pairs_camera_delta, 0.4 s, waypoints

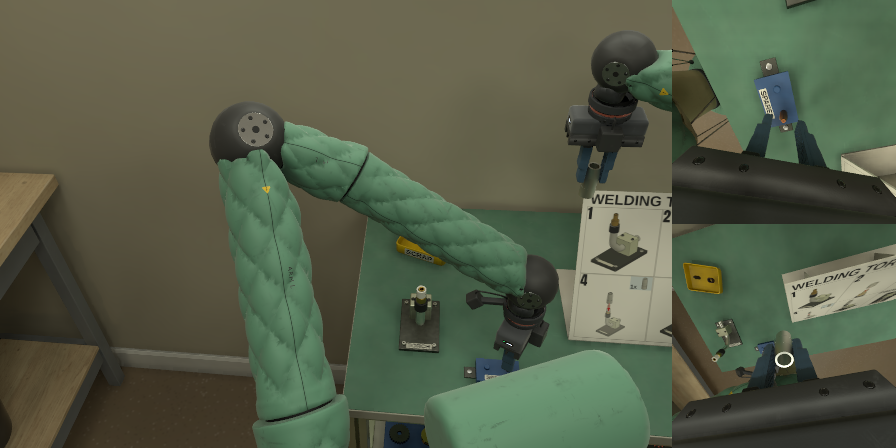R 431 -84 1043, 6 73 68, 99 5 -14, 24. L 327 246 1147, 6 73 68, 56 -59 58, 32. Camera 1038, -6 -73 -68

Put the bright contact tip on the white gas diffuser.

R: position x=+0 y=+0 z=+1 rotation rx=+0.0 ry=+0.0 rz=-0.2 grip=-24 | L: position x=+0 y=+19 z=+18 rotation rx=+0.0 ry=-0.1 rz=+0.0
